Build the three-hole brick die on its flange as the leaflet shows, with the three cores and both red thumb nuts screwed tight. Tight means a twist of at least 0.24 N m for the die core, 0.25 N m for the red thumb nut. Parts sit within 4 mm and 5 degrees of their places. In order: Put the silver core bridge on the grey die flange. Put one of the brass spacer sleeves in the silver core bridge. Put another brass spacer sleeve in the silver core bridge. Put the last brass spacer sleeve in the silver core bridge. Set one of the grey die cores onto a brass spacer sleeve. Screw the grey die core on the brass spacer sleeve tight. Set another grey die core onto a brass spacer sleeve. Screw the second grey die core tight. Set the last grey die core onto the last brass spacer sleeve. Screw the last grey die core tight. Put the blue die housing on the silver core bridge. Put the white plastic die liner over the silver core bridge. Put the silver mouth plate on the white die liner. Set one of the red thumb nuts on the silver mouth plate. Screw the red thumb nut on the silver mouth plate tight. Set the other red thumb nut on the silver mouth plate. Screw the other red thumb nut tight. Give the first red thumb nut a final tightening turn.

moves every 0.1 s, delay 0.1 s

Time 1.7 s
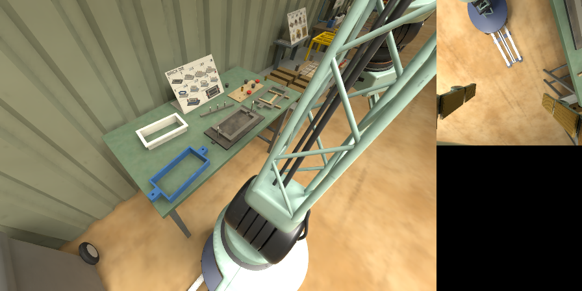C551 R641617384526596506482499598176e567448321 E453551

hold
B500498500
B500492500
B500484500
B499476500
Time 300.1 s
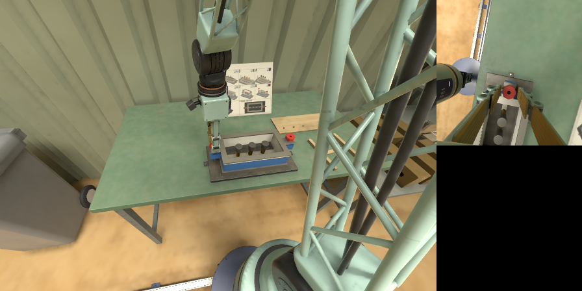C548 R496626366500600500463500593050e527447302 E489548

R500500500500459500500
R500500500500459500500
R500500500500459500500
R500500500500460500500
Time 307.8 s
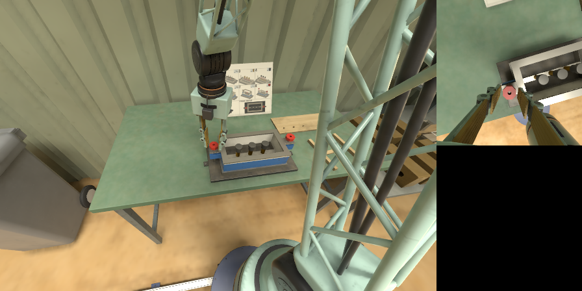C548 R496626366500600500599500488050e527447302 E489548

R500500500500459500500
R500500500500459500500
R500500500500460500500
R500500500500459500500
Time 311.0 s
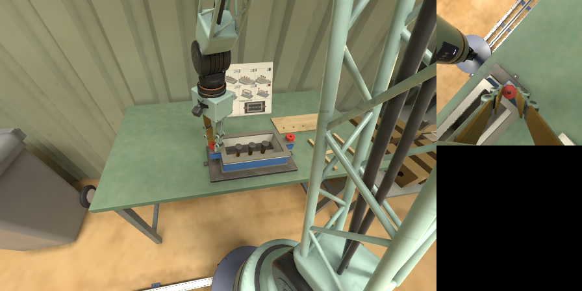C548 R496626366500600500442501582036e527448302 E489548

R499500500500541500500
R499500501500541500500
R499500501500541500500
R499500501500541500500
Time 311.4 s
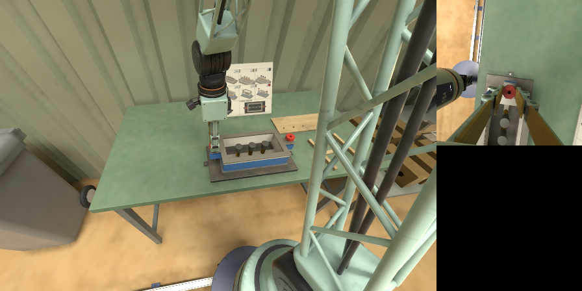C548 R496626366500600499500501600036e527447302 E489548

R499500501500541500500
R499500501500541500500
R499500501500541500500
R499500501500541500500
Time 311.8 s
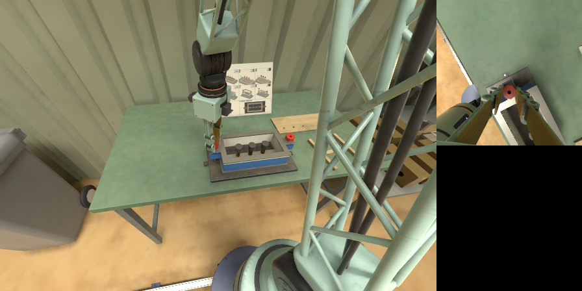C548 R496626366500600500558500582036e527447302 E489548

R499500502500541500500
R499500502500541500500
R499500502500541500500
R499500502500541500500
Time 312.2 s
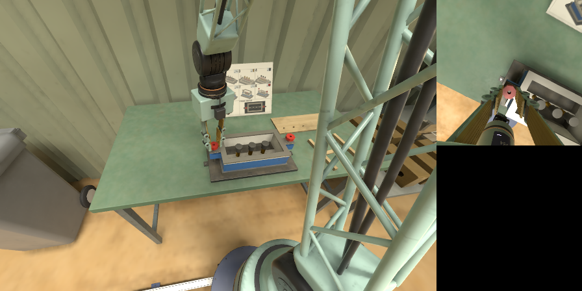C548 R496626366500600499594500533036e527447302 E489548

R499500502500541500500
R499500502501541500500
R500500502501541500500
R500501502501541500500
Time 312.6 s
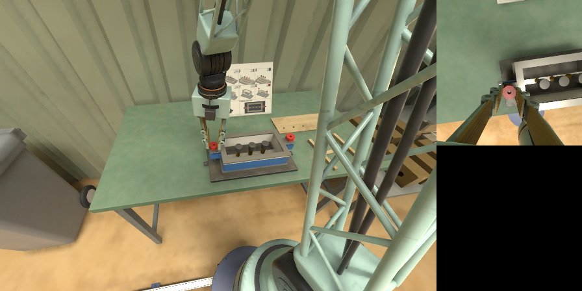C548 R496626366500600500596500472036e527447302 E489548

R500501502500541500500
R500501502500540500500
R500501502500540500500
R500501502500541500500
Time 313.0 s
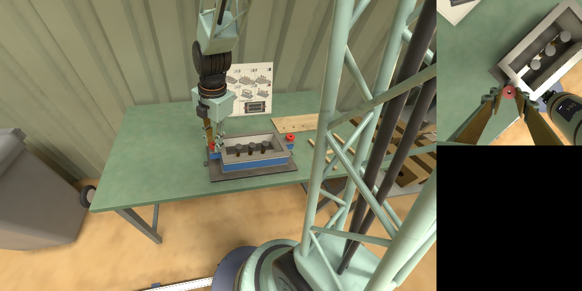C548 R496626366500600500563500422036e527447302 E489548

R500501502500541500500
R500501501500541499500
R500501501500541499500
R501501501500541500500
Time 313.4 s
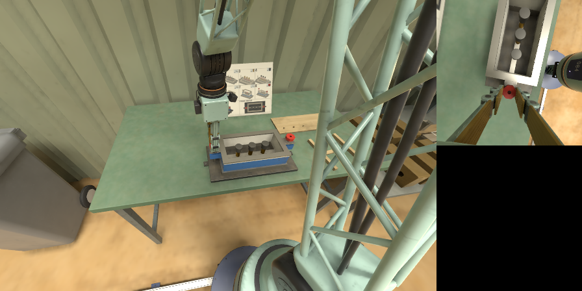C548 R496626366500600500506500400036e527447302 E489548

R501501501500541500500
R501501501500541500500
R500501501500541500500
R500501501500541500500
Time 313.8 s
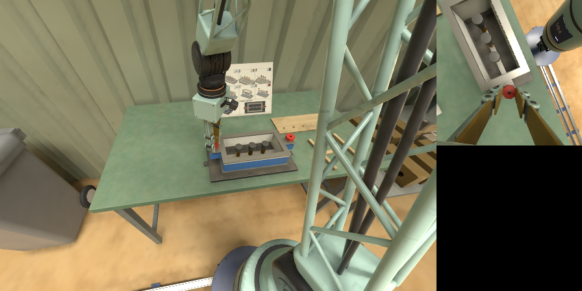C548 R496626366500600500447500415036e527447302 E489548

R500501500500529500500
R500501500500512500500
hold
R500501500500500500500
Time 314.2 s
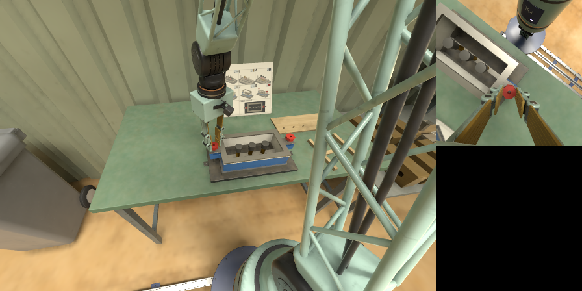C548 R496626366500600500422500438036e527447302 E489548

hold
R500501500500500500514
hold
R500501500500499500500
hold
R500501500500498500500
R500501500500486500500
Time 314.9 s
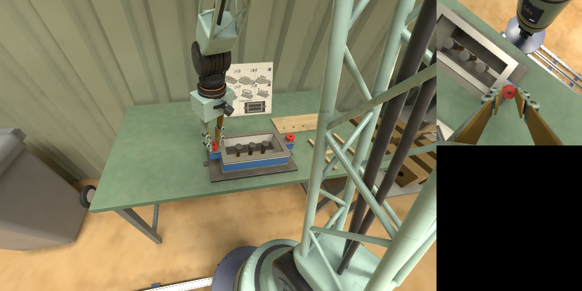C548 R496626366500600500422500437039e527448302 E489548

R500500500500470500500
R500499500500461500500
R500499501500459500500
R500500501500459500500
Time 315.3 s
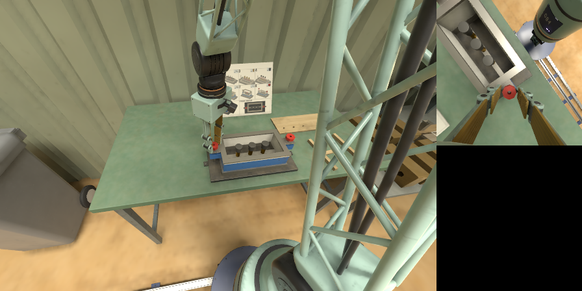C548 R496626366500600500456500410050e527447302 E489548

R500501500500459500500
R500500500500459500500
R500500500500459500500
R500500500500459500500
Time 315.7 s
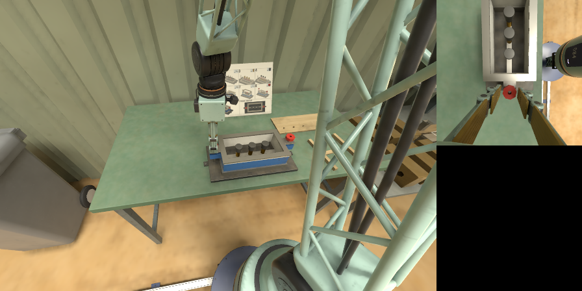C548 R496627367500600500517500401050e527448302 E489548

R500500500500459500500
R500500500500459500500
R500500500500459500500
R500500500500459500500
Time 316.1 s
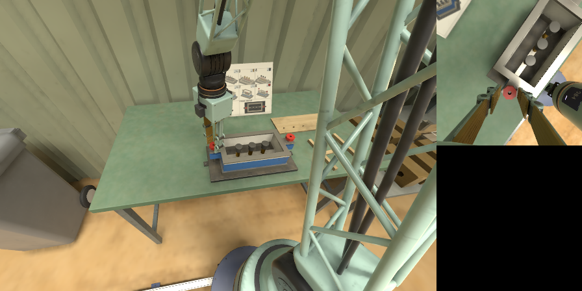C548 R496627367500600500571500429050e527448302 E489548

R500500500500459500500
R500500500500460500500
R500500500500459500500
R500500500500459500500
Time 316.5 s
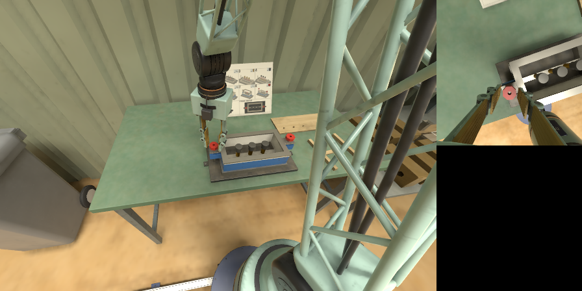C548 R496627366500600500599500483050e527448302 E489548

R500500500500459500500
R500500500500459500500
R500500500500459500500
R500500500500460500500
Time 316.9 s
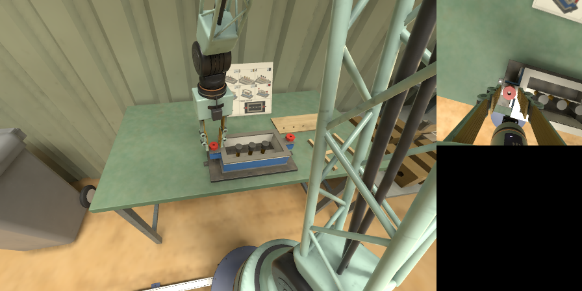C548 R496627367500600500590500544050e527448303 E489548

R500500500500460500500
R500500500500459500500
R500500500500459500500
R500500500500459500500
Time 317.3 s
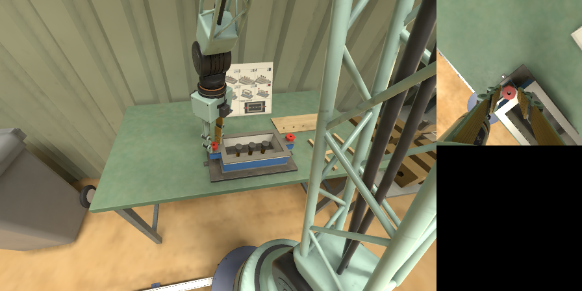C548 R496627367500600500549500587050e527448303 E489548

R500500500500459500500
R500500500500459500500
R500500500500459500500
R500500500500459500500
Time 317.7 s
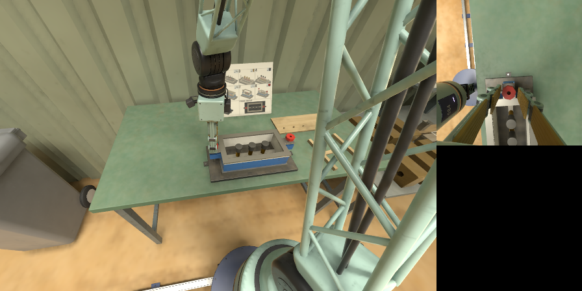C548 R496627367500600499489501599050e527448303 E489548

R500500500500459500500
R500500500500459500500
R500500500500460500500
R500500500500460500500
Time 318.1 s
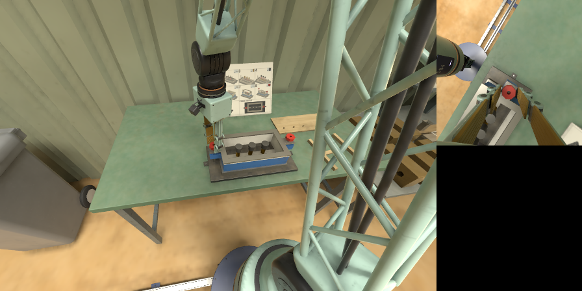C548 R496627367500600500433501575050e526448303 E489548

R500500500500459500500
R500500500500459500500
R500500500500463500500
R500500500500478500500
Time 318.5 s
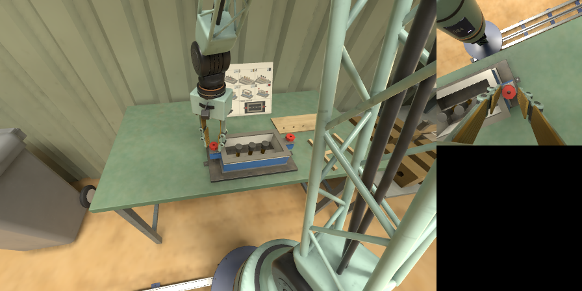C548 R496627367501600500403501523050e526448303 E489548

R500500500500493500475
hold
hold
hold
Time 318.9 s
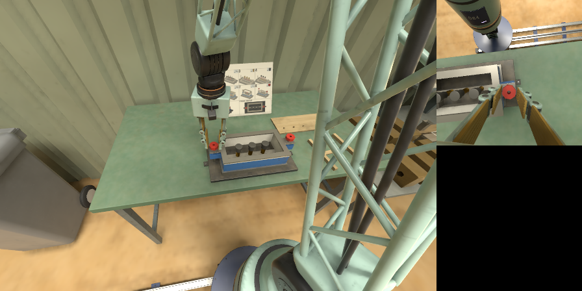C548 R496627367501600500401501511036e526448303 E489548

R500500500500505501500
R500500500500519501500
R500500500500533500500
R499500500500540500500
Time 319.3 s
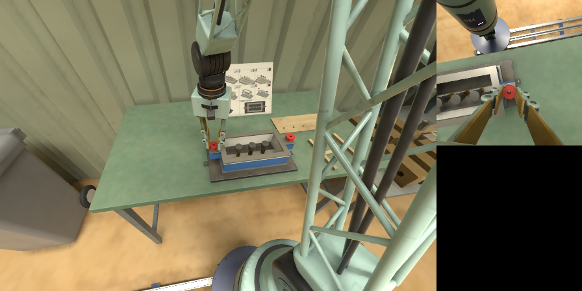C548 R496627366500600500404501529036e526448303 E489548

R499500500500542500500
R499500500500542500500
R499500500500542500500
R499500500500541500500
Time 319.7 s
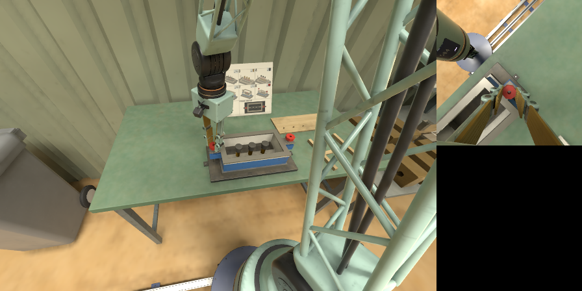C548 R496627366500600500439501579036e526448303 E489548

R499500500500541500500
R499500501500542500500
R499500501500542500500
R499500501500541500500
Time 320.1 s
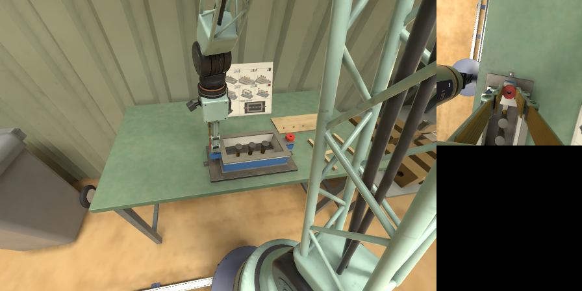C548 R497627366500600499496501600036e527448303 E489548

R498500501500541500500
R498500501500541500500
R499500501500541500500
R499500501500542500500
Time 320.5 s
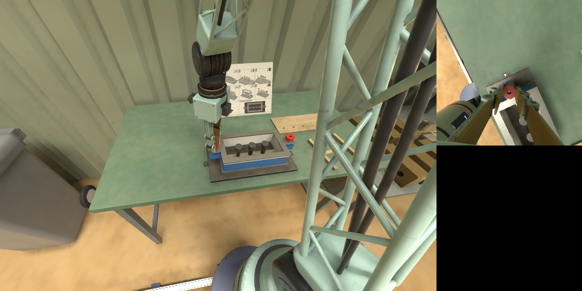C548 R496627366500600500554500584036e527448303 E489548

R499500502500542500500
R499500502500541500500
R499500502501541500500
R499500502501542500500
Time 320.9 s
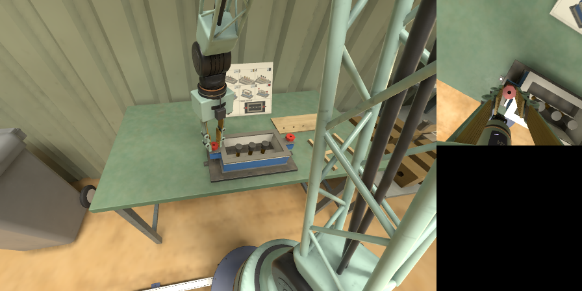C548 R496627366500600499593500538036e527448303 E489548

R499500502501542500500
R499500502501541500500
R500500502501541500500
R500500502501541500500
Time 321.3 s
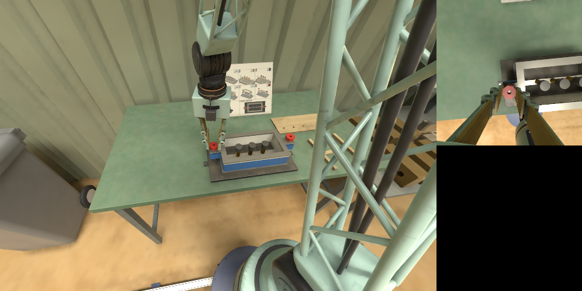C548 R496627366500600499597500477036e527448303 E489548

R500500502501542500500
R500500502501541500500
R500500502501541500500
R500500502500542500500
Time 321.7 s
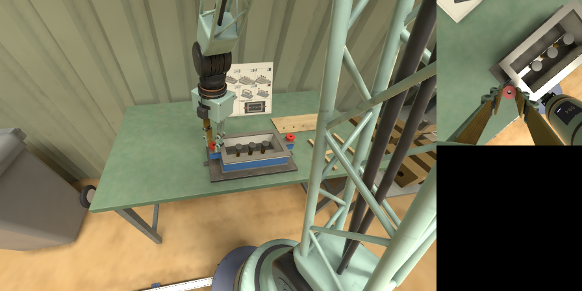C548 R496627366499600500566500425036e527448303 E489548

R500500502500542499500
R500500502500541499500
R500500501500541500500
R501500501500541500500
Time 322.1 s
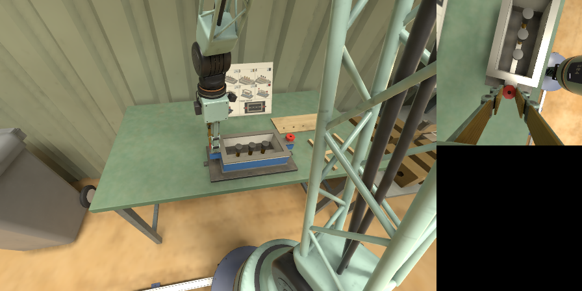C548 R496627366500600500510500401036e527448303 E489548

R501500501500541500500
R501500501500542500500
R501500501500542500500
R500500501500541500500
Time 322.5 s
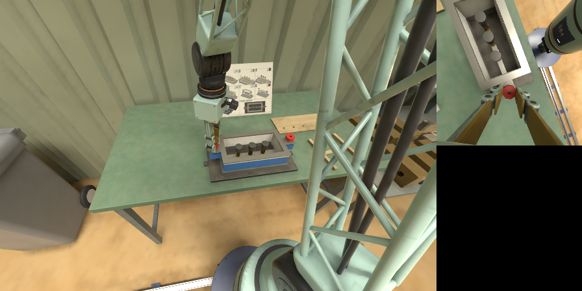C548 R496627366500600500451500413036e527448303 E489548

R500500500500533500500
R500500500500518500500
hold
hold
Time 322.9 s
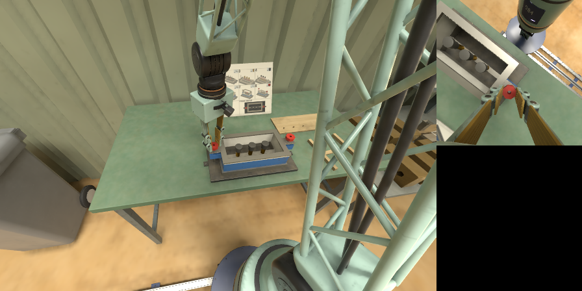C548 R496627366500600500422500438036e526448303 E489548

R500500500500500500514
hold
R500500500500499500500
R500500500500496500500
